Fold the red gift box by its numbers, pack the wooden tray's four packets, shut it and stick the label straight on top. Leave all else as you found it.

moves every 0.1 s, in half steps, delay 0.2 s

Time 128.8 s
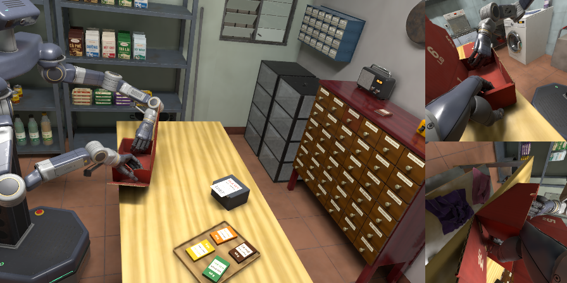C531 R452723524577564493489523597000t522539624i520551626m505547623r489547620l473549610e364691449 L437722578465593491492507599024t515472624i521433625m504434625r487433622l472430609e392671650

Ri498482491 L502498500505504465500
Ri493480489 L502498500505506463500
L502498500505506465500
Rt496524489i499485493m501494497 L500498500502504480500
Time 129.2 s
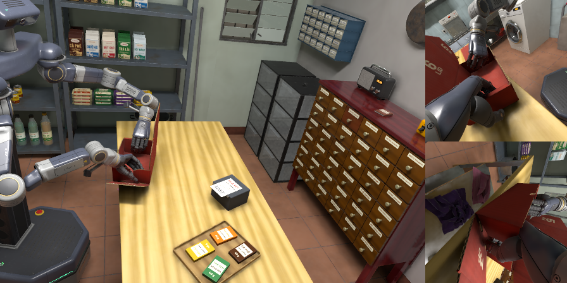C531 R452723524577564493489523597000t524538624i522550625m504545622r489547620l473549610e364691449 L439721578487599496497504600026t515474624i521432625m504433625r487432622l473430609e390668655

hold
Ri499486494m500496498
Rt496523490i501487495m498500500
Rt497517493i502490496m499500500 L500500500t500496500i500503500m500504500r500505500l500504500
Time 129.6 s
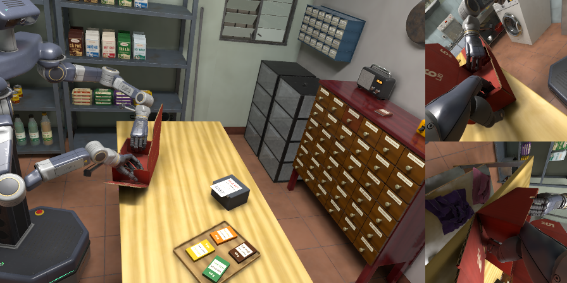C531 R452723524577564493489524597000t523539624i518550625m507545622r489547620l473549610e364691449 L440721578500600498500502600026t515474624i521432625m504433625r487432622l473430609e387667658

R498498500t499505498i502495498 L506500500500504500500t500489500i500511500m500510500l500511500
R498498500t500498500i499499499m502499499r500501500l500501500 L512500497500508500500t500496500i500501500m500501500r500505500l500505500
R498496500t500497500i499500499m501501499r500503500l500503500 L516500497500510500500i500501500m500502500r500503500l500502500
Rt499496500i499502499m501502499r500504500l500504500 L516498495500510498500t500497500i500504500m500504500r500506500l500503500
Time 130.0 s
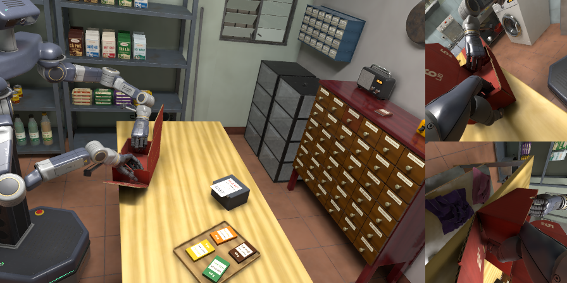C531 R452723524577564493489524597000t523540623i520552626m505547623r489547620l473549610e364691449 L440721578500600498501502600018t515470624i521436625m504437625r487436622l472434609e388668657

R498496500t499496500i499504500m502504500r500505500l500505500 L508498497t500497500i500504500m500505500
R496492500502500500500t495487500i500517500m501513502r500516501l499515500 Lt500496500i500505500m500504500
R492476495510508505500t492484501i501515501m500517503r500514501l500519500 Lt500497499i500501499m500500499r500504500l500504500
R487460487517516511500m499513502e491494491 Lt501491497i500504498m500501499
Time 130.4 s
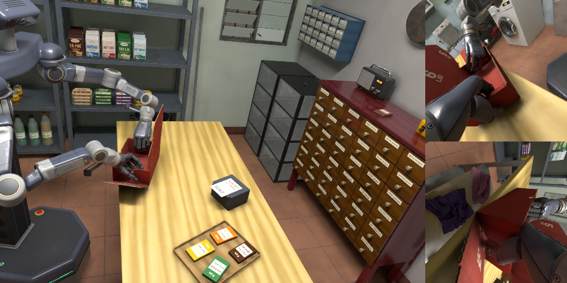C531 R452722524577564493489523597001t523535624i519552624m507549622r489551620l473553609e364691449 L444721577500600498508502600010t515466624i521441625m504442625r487442622l472440609e390668654

R485452485521518514500t496497500i501507501m498508501r499508501e491492489 Lt502486495i500507497m500503498r501503499
R485450485523516518500t498503500e495490488 Lt501486495r501504498
R485454485522512524500i501502500m498503500 Lt501487495m500504499l501501500
R485458487520508529500 Li499506498
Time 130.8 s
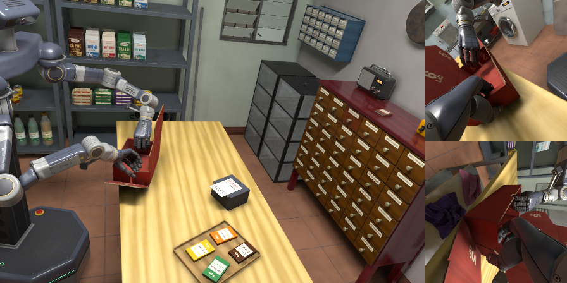C531 R449714521570571494498509600031t516521624i520568625m506567625r488567621l473571609e362690447 L444721577500600498508502600005t515463623i521443624m504443624r487444622l472443609e390668654

R487460487518506531500
R487460487518504531500 Li499507498
R487462483520504529500
R488466479522506528500
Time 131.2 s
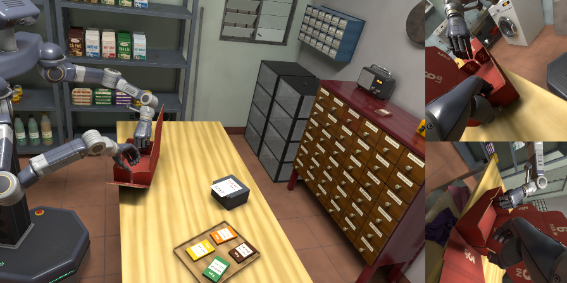C531 R446706519555583501504496600030t515524625i521569625m504569625r488570621l473572609e363686445 L444721577500600498508502600005t515463623i521443624m504443625r487444622l473444609e390668654

R490468473524508528500
R492470469524508526500
R493472462526508524500
R495476456526508522500e489500493
